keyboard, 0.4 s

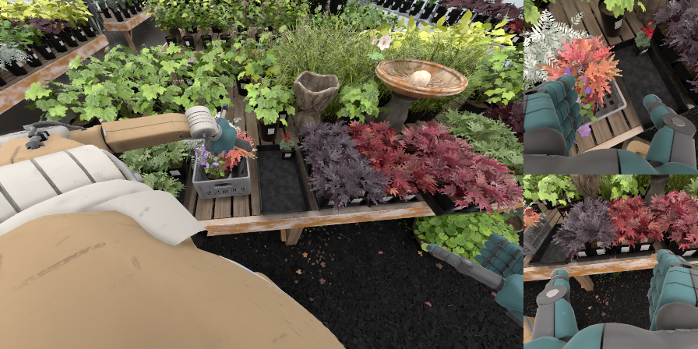R 608 548 151, -7 48 87, 99 11 2, 156, tips 0 -96 181, 43 93 184, 14 93 184, -14 93 184, -43 93 184. L -131 511 586, 18 80 57, 95 0 -30, 126, tips 0 77 181, 43 -74 184, 14 -74 184, -14 -74 184, -43 -74 184. Camera 1483, 0 77 63, 100 0 0

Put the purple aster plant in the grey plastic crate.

esc
